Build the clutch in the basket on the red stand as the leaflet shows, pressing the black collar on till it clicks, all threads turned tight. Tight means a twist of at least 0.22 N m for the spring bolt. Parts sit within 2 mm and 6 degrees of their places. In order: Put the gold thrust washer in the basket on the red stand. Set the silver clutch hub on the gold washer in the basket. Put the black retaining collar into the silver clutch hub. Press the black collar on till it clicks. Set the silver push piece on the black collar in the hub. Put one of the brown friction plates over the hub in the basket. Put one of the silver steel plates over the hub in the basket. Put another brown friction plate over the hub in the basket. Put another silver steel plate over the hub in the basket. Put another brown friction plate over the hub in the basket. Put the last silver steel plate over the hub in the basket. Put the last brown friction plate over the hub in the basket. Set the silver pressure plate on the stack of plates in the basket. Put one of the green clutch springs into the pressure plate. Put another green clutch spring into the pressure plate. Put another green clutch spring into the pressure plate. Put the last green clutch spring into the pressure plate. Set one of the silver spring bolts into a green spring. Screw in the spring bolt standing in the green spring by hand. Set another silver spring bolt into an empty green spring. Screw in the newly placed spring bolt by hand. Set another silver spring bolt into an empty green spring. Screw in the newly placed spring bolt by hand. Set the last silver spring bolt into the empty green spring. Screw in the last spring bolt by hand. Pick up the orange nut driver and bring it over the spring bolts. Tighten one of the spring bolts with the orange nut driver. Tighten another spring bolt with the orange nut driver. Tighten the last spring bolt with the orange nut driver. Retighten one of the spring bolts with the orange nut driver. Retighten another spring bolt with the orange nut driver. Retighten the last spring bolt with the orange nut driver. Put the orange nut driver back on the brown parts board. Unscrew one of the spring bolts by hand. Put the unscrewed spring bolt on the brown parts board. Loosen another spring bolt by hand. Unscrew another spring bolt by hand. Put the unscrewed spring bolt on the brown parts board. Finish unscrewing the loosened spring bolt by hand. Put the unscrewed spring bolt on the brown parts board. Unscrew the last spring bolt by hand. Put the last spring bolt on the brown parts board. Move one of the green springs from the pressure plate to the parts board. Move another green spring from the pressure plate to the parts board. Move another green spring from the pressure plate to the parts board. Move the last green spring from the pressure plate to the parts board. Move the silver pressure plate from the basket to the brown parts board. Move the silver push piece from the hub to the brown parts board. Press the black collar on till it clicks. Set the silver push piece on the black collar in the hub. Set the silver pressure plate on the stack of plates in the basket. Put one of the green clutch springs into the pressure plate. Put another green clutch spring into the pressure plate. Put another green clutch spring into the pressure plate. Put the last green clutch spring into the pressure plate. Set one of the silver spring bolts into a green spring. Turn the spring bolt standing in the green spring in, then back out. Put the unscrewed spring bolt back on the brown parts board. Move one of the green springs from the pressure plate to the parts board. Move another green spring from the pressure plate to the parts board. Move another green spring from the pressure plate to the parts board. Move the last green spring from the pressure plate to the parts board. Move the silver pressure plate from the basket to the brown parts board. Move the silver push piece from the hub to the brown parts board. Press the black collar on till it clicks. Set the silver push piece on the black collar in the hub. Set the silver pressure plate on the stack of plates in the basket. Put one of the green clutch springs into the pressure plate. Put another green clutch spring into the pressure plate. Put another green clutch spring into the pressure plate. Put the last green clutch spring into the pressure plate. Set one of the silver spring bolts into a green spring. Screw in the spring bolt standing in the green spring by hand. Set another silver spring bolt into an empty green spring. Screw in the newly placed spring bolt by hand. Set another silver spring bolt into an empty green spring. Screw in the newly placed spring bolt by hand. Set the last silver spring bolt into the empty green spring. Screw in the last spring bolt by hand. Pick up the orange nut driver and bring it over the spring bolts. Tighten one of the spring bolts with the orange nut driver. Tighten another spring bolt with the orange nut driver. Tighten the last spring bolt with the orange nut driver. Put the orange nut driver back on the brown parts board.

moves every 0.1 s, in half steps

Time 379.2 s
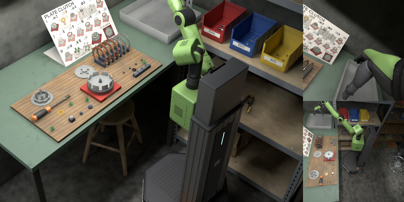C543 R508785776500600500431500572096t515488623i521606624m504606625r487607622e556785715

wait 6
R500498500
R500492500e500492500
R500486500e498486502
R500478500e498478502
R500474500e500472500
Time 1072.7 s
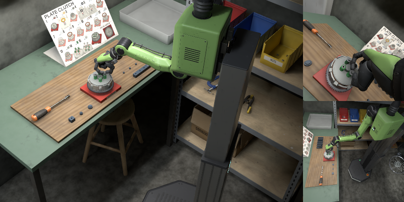C543 R456832659500600500412500548000t512536606i526552608m507544570r490541562e547789622

Rt506506498i496494497
hold
hold
Rt505507496i497493495
Rt505507496
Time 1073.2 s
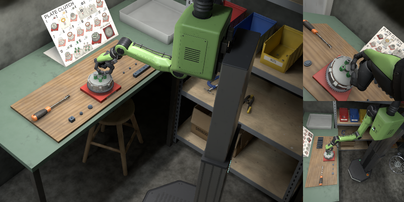C543 R456832659500600500412500548000t515535607i525553609m507544570r490541562e547789622

Rt506507496i496493496
hold
Rt505508496i497493496
hold
Rt502500499i498502499
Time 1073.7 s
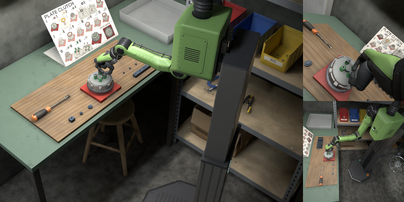C543 R456832659500600500412500548000t520534608i519554609m507544570r490541562e547789622

Rt502498498i500505499
Rt501498499
Rt497498500i502503500
Rt493500500i506500500
Rt490501500i508498500
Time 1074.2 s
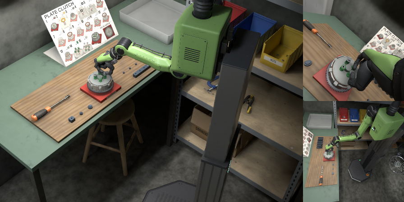C543 R456832659500600500412500548004t518532606i521559608m507544570r490541562e547789622

Rt492502500i506497500
Rt497503500i502495500
Rt502506499i497493498
Rt506509497i495491496
Rt507507498
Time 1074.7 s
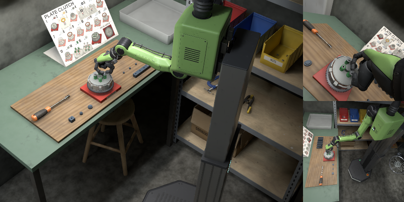C543 R456832659500600500412500548000t512535607i525553609m507544570r490541562e547789622

hold
Ri496493496
Rt505507496
Rt505507496
Ri497493495
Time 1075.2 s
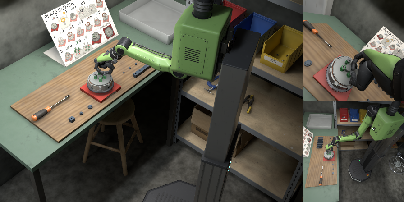C543 R456832659500600500412500548000t517535607i524553609m507544570r490541562e547789622

Rt505508495i497493495
R500500502i497493495
Ri498493496
Rt501499500i498501500
Rt500498499i499504499
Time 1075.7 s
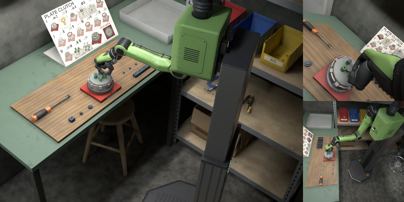C543 R456832658500600500412500548000t522536606i519554609m507544570r490541562e547789622

Rt499496500i499505500
Rt498497500i501504500
Rt494499500i504502500
Rt491501500i508499500
Rt491502500i508497500
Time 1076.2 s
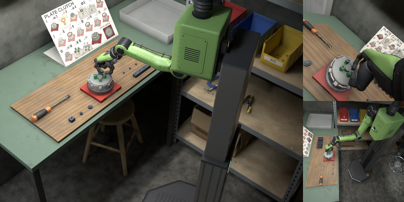C543 R456832659500600500412500548004t516533606i523559609m507544570r490541562e547789622

Rt495502500i504496500
Rt501505499i499494498
Rt504508498i495491497
Rt505509497i495491496
Rt506506498i496493497
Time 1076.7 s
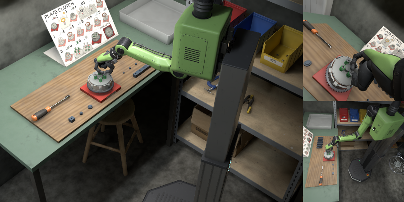C543 R456832659500600500412500548000t512536607i525552609m507544570r490541562e547789622

hold
Rt506506497
Rt506507496
Rt507507495i496494495
hold
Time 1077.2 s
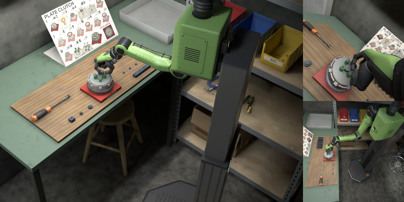C543 R456832659500600500412500548000t516535608i524552609m507544570r490541562e547789622

Rt505508495i496494496
hold
Rt504509496
Rt502500499i498502500
Rt502498499i498505500
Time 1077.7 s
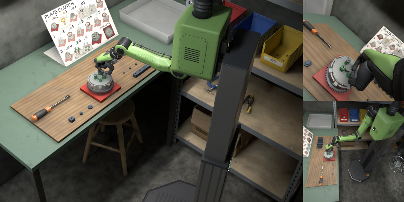C543 R456832659500600500412500548000t520534607i519554609m507544570r490541562e547789622

R500500500i499505499
Rt497498500i503503500
Rt493500500i507500500
Rt490501500i509498500
Rt493502500i506497500
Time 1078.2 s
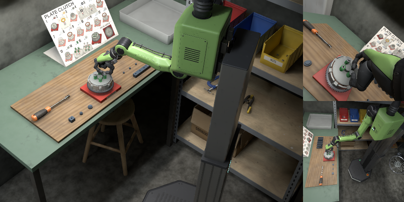C543 R456832659500600500412500548003t514533606i525558609m507544570r490541562e547789622

Rt498504500i501495499
Rt503507498i496492497
Rt505509497i494490496
Rt506506498i496493497
hold
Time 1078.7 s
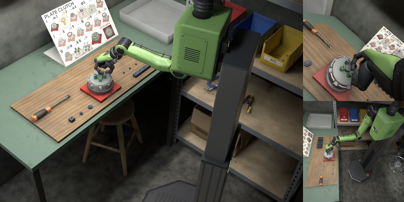C543 R456831659500600500412500548000t513535607i525553609m507544570r490541562e547789622

Rt505507496
Rt505507496i496493496
hold
Rt505508495i495494495
Rt505508495
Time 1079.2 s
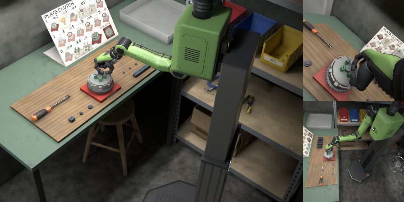C543 R456832659500600500412500548000t518534607i521554609m507544570r490541562e547789622

Ri497493495
hold
Rt502500499i500501500
Rt502499499i500504500
Rt502498499i500505500
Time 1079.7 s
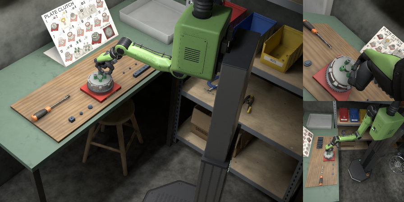C543 R456832659500600500412500548001t521534606i519556609m507544570r490541562e547789622

Rt498498500i501504500
Rt494499500i505501500
Rt491501500i508498500
Rt491501500i507497500
Rt496503500i503496499
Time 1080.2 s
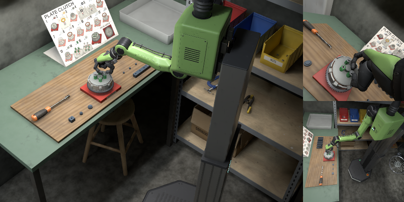C543 R456832659500600500412500548002t511533606i527556609m507544570r490541562e547789622

Rt501505499i498493498
Rt505509498i495491497
Rt506507498i495492497
Rt506507497
hold
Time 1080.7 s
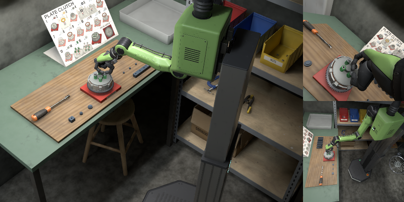C543 R456831659500600500412500548000t515535608i524553609m507544570r490541562e547789622

Rt505507496
hold
Rt505508495i497494495
Rt505508495
hold
Rt503508496i499493496
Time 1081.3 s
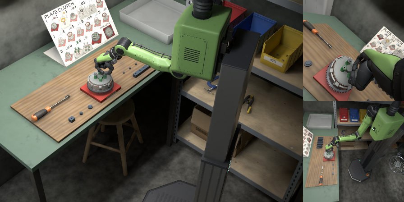C543 R456832658500600500412500548000t520535607i520554609m507544570r490541562e547789622

Rt500499500i498501500
Rt500498499i498503500
Rt500496499i500505499
Rt499497499
Rt495499500i504502500
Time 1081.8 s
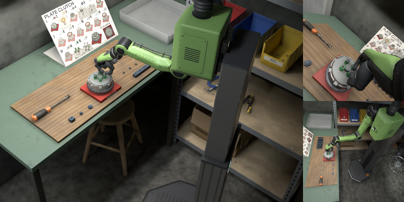C543 R457832659500600500412500548004t521532606i519558608m507544570r490541562e547789622

Rt491501500i507500500
Rt490502500i508498500
Rt494502500i505497500
Rt499504500i500494499
Rt504507498i496491497
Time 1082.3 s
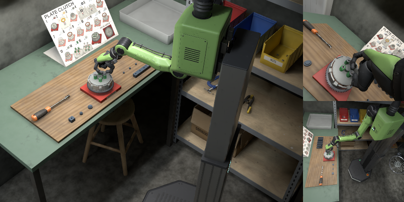C543 R456832659500600500412500548000t511536606i526554608m507544570r490541562e547789622

Rt506509498i495491497
Rt506506498
hold
Rt506506497i496494496
Rt506507496
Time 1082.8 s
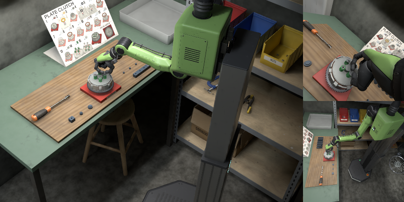C543 R456831659500600500412500548000t514535607i524553609m507544570r490541562e547789622

Rt507507496
Ri496494495
Rt505508495
Rt505508495
Ri501492496
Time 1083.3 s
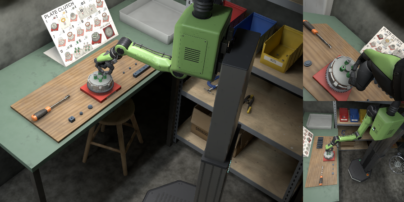C543 R456831659500600500412500548000t519534607i519554609m507544570r490541562e547789622

Rt502500499i500501499
Rt502498499i500504500
Rt501498499
Rt497498500i502504500
Rt493500500i506501500
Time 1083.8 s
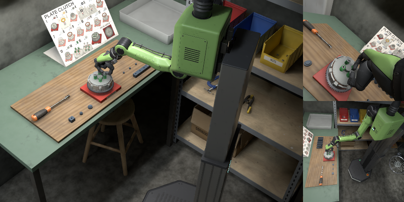C543 R456832659500600500412500548004t519532606i520559609m507544570r490541562e547789622

Rt490501501i508498500
Rt492502500i506497500
Rt497503500i502495499
Rt502506498i497493497
Rt506509497i495491496
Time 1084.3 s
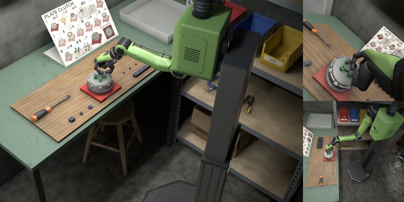C543 R456832659500600500412500548000t511535606i526553608m507544570r490541562e547789622

Rt507507498
hold
Ri496493496
Rt504507496
Rt505507496
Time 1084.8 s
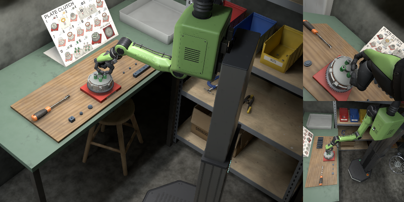C543 R456832659500600500412500548000t516535608i524553609m507544570r490541562e547789622

Rt505508495i497493496
Rt505508495
Ri497493496
Rt503508496
Rt501499500i498501500
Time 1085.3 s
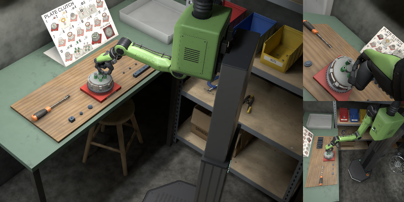C543 R456832658500600500412500548000t522536607i519553609m507544570r490541562e547789622

Rt501498499i499504499
Rt500496499i499506499
Rt498497500i501504500
Rt494499500i504502500
Rt491501500i508499500
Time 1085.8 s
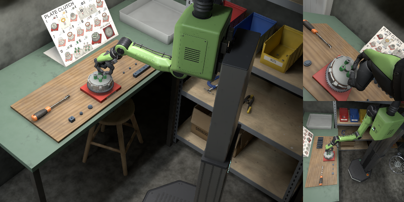C543 R456832659500600500412500548004t518532606i522559608m507544570r490541562e547789622

Rt490502500i507498500
Rt495502500i504496500
Rt500505499i499493499
Rt504508498i495491497
Rt505509497i495491496
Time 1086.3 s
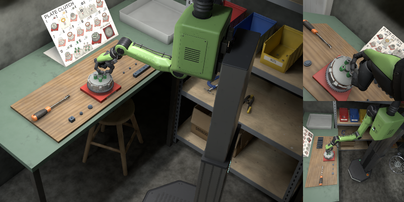C543 R456832659500600500412500548000t512536606i525553609m507544570r490541562e547789622

Rt506506498i496494497
hold
Rt506506497i495494495
Ri498497498
Rt504503498
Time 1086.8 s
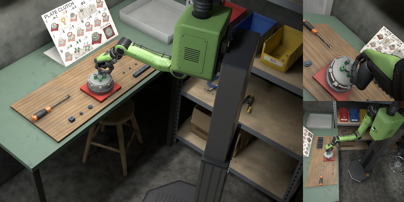C543 R456832659500600500412500548000t517539605i521550607m507544570r490541562e547789622

Rt504503498i499497498
Rt504503498
hold
Rt503504498i500497499
Rt502495501i499507502
Rt502494501i498509502
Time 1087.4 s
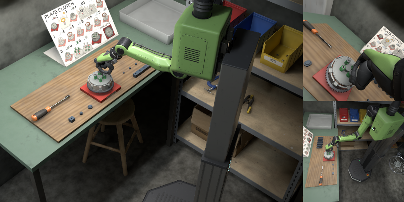C543 R456832659500600500412500548000t520538605i519550607m507544570r490541562e547789622

Rt501494501i499509502
Rt497497500i503505501
Rt493499500i507500500
Rt490501501i508497500
Rt493502501
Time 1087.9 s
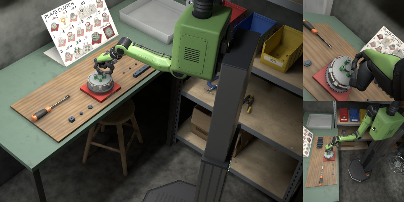C543 R456832659500600500412500548003t514533606i525558609m507544570r490541562e547789622

Rt498504500i501495499
Rt503507498i497492497
Rt505509497i495490496
Rt506506498i496493497
hold
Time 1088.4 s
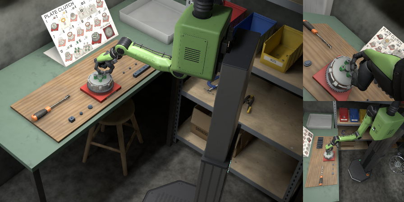C543 R456831659500600500412500548000t513536607i526552609m507544570r490541562e547789622

hold
Rt506507496i495494496
Rt506507496
Rt507507496
Rt506508495
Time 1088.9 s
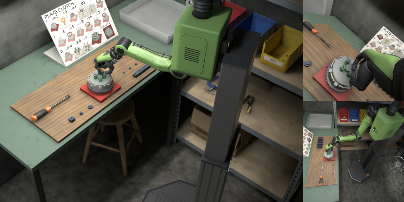C543 R456832659500600500412500548000t517535608i521554609m507544570r490541562e547789622

hold
Ri499493496
Rt502500499i497501500
Rt502498498i497504499
Rt502498499i499505499
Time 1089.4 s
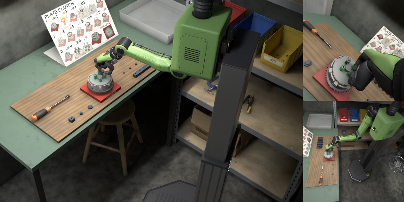C543 R456832659500600500412500548001t521534606i518556609m507544570r490541562e547789622

R500500500t499498500i502504500
Rt494499500i505501500
Rt491501500i508498500
Rt491502500i507497500
Rt496503500i503496499
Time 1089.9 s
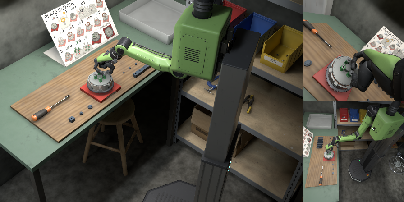C543 R456832659500600500412500548001t512534606i527556609m507544570r490541562e547789622

Rt501505499i498493498
Rt505508498i495491497
Rt506507498i495492497
hold
Rt505506497
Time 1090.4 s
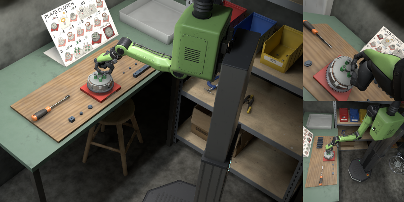C543 R456832658500600500412500548000t515536607i524552609m507544570r490541562e547789622

Ri497494496
Rt505507496
hold
Rt504507496i497494496
Rt504507496
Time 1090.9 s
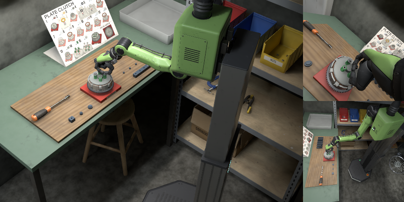C543 R456832658500600500412500548000t519535607i520553609m507544570r490541562e547789622

hold
Rt501499499i500501499
Rt500495501i499507502
Rt500494501i499509502
Rt499496500i500506501
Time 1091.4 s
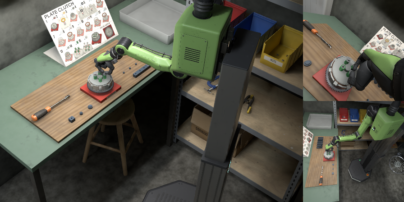C543 R457832659500600500412500548002t521534606i519557608m507544570r490541562e547789622

Rt495498500i503503501
Rt492500500i507499500
Rt491501501i508498500
Rt494502500i505497499
Rt499504499i500494498
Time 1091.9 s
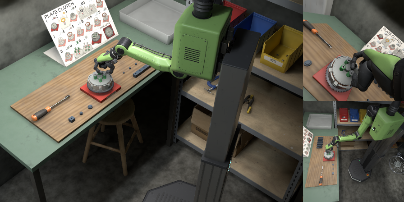C543 R456832659500600500412500548001t511534606i527556608m507544570r490541562e547789622

Rt504507498i496491497
Rt505509498i494491497
Rt506506499i496494498
Rt506506498
Rt505506497
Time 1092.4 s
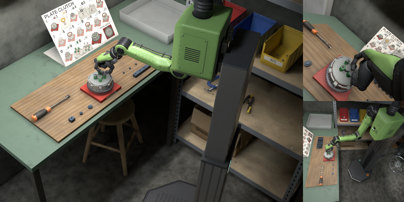C543 R456831659500600500412500548000t515537607i523551608m507544570r490541562e547789622

Rt505507496i497493495
Rt503503498
Rt504503498i498498498
hold
Rt504504498i499498499
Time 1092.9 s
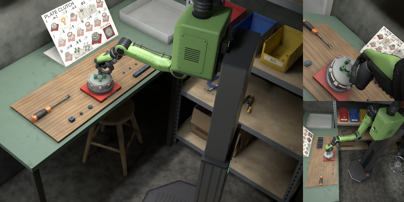C543 R456832659500600500412500548000t519539605i520550606m507544570r490541562e547789622

hold
Rt502495501i499506502
Rt502494501i498509502
Rt501494501
Rt497496500i502505501
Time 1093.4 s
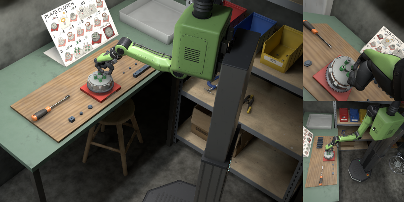C543 R456832659500600500412500548003t521533606i518558608m507544570r490541562e547789622

Rt493499500i506501500
Rt491501500i509498500
Rt492502500i506497500
R500500500t497503500i502495499
Rt502506499i497493498
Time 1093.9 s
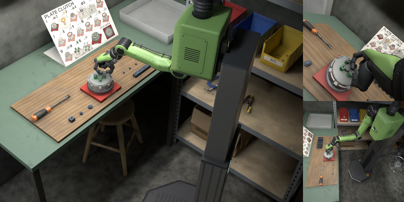C543 R456832659500600500412500548000t511535606i527554608m507544570r490541562e547789622

Rt505509498i495491497
Rt506506498
hold
Ri496494496
Rt505507497
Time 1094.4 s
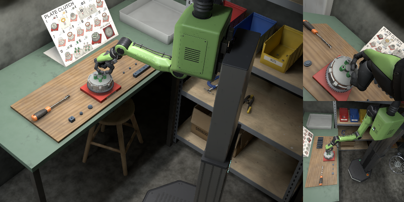C543 R456832659500600500412500548000t515535607i524553609m507544570r490541562e547789622

Rt505507496
Rt506507496i497493496
hold
Ri497493496
Rt504508495
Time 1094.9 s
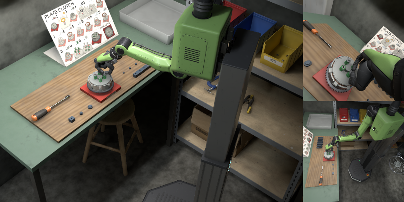C543 R456832659500600500412500548000t519534607i519554610m507544570r490541562e547789622

Rt502507496i500493496
Rt501504497i501498497
Rt501499499i499503499
Rt501498499i498505499
Ri499504500
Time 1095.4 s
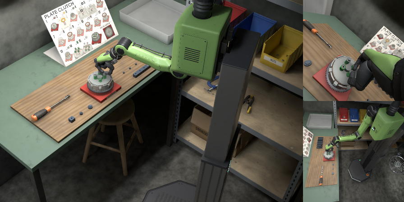C543 R456832659500600500412500548003t521533606i518558608m507544570r490541562e547789622

Rt499498500i501503500
Rt497499500i502501500
Ri503500500
Rt501500500i499500500m500500501
Rt499500501i498502500m500499503r500499503
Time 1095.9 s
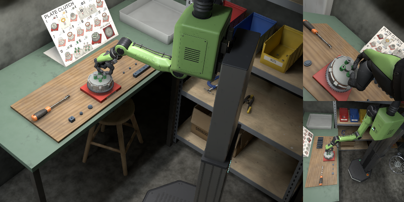C543 R456832659500600500412500548005t520532606i520559608m507544571r490541562e547789622

Ri498503499m500499504r500499504
Rt498498500i499504499
hold
R500502500i499502500
hold
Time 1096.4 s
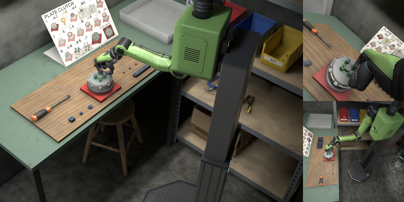C543 R456832659500600500412500548008t518530606i518564607m507543574r490540566e547789622

hold
R500502500
hold
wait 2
R500502500
hold
